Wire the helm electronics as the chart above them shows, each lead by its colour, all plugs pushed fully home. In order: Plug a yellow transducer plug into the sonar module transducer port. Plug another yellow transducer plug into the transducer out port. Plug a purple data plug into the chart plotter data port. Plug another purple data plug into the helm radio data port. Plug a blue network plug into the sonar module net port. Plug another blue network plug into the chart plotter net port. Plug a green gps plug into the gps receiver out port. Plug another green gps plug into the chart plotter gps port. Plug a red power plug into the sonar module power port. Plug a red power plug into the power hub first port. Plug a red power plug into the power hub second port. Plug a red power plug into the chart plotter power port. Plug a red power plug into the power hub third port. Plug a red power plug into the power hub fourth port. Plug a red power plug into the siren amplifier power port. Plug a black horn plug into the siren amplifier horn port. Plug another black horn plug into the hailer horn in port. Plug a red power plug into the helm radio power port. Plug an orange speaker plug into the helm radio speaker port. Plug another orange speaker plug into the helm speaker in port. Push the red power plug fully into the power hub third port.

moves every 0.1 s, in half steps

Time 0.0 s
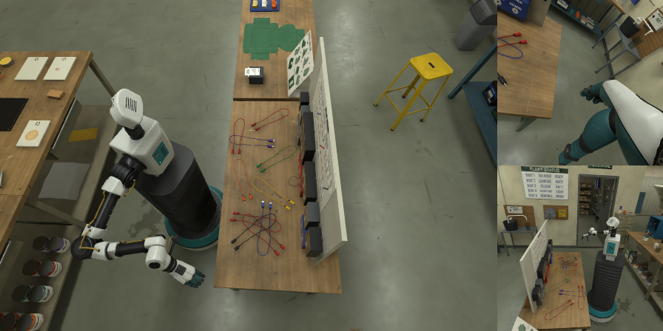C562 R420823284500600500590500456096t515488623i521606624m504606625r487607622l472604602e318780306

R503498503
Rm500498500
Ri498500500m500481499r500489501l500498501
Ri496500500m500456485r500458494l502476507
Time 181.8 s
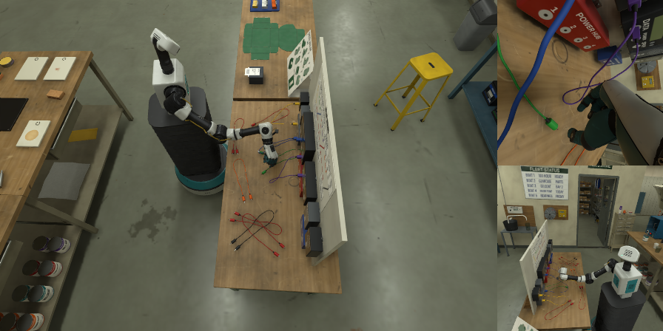C562 R514867445463587467566500425019t515523625i515571625m507543574r490540566l479539560e440846490

R497496503
hold
hold
hold
R494514499489498512500
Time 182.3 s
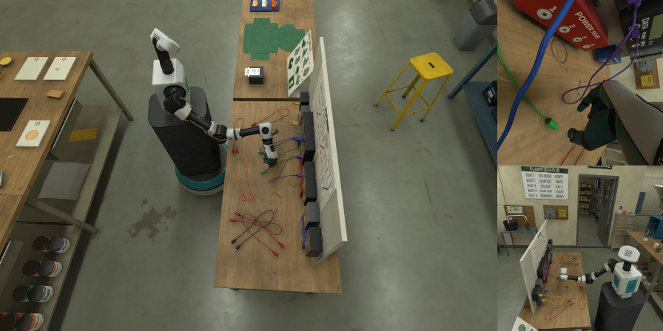C562 R514867445463587467566500425019t515523625i515571625m507543574r490540566l479539560e440846490

R489532496479498522500
R484548493471496531500
R484550490470496529500
R487548493476496524500
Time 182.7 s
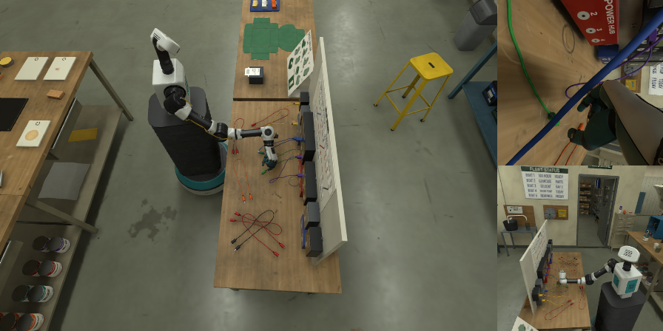C562 R511875443449572453568500427019t515523625i515571625m507543574r490540566l479539560e441846494

R491540495483498517500
R493530498
R496528501497500503500
R497524503
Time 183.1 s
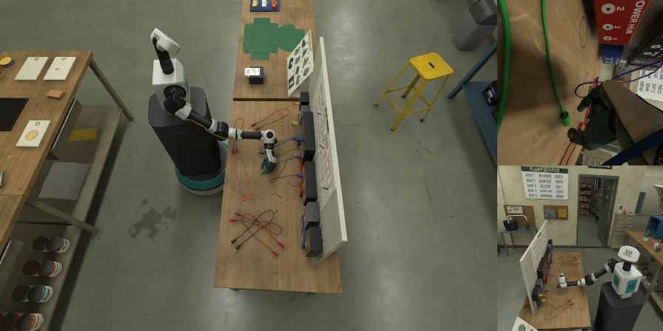C562 R510882442444564447568499427019t515523625i515571625m507543574r490540566l479539560e441845496

R498522501
R498516501
R498510501
hold
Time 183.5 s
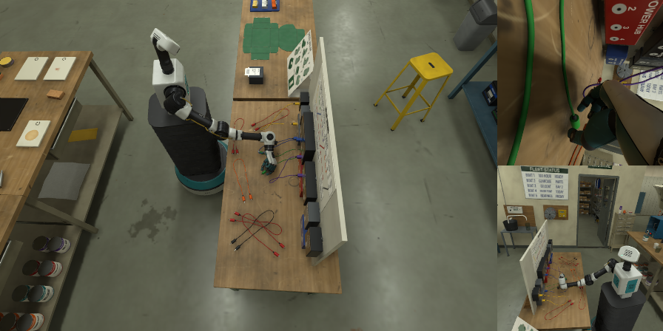C562 R510887442444564447569499427019t515523625i515571625m507543574r490540566l479539560e442845496

hold
hold
hold
hold
